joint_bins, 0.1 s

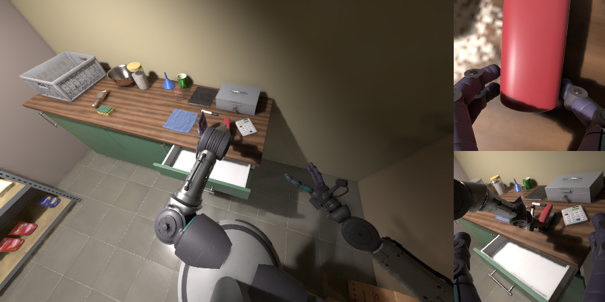R joints 145 58 51 138 -9 10 51, 305 -36 1116, 50 86 -10, 82 -51 -26, 83, tips 0 -50 96, 8 49 97, -8 49 97. L joints 114 5 -15 79 -50 -1 161, 479 324 834, 52 29 -80, 48 -88 -1, 40, tips 0 25 96, 8 -26 97, -8 -26 97. Torso joints 278. Camera 40 38 1504, 46 29 -84, 54 -84 0

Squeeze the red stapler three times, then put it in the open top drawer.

128 128 128 128 128 128 128 255 128 128 128 128 128 128 128 128 128 127 129 129 127 128 127 128 146 128 132 128 128 125 128 128 125 128 128
